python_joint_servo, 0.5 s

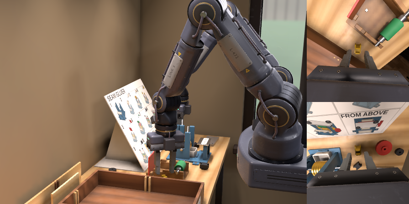R joints 3 38 -8 108 -27 34 14, 440 -258 66, 0 0 -100, 1 -100 0, 36. L joints -9 38 -9 119 -33 28 -25, 394 184 64, 0 0 -100, -84 -55 0, 36. Torso joints 531. Base. Camera 105 1397 552, 26 -94 -21, -96 -27 2
right.servo_j([0.044, 0.667, -0.137, 1.885, -0.479, 0.594, 0.241])
right.gripper.move(0.036)
left.servo_j([-0.159, 0.664, -0.149, 2.074, -0.580, 0.487, -0.428])
left.gripper.move(0.036)
torso.move(0.531)
base.move(0.000, 0.000, 0.000)

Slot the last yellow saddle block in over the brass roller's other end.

right.servo_j([0.053, 0.751, -0.161, 1.876, -0.505, 0.507, 0.256])
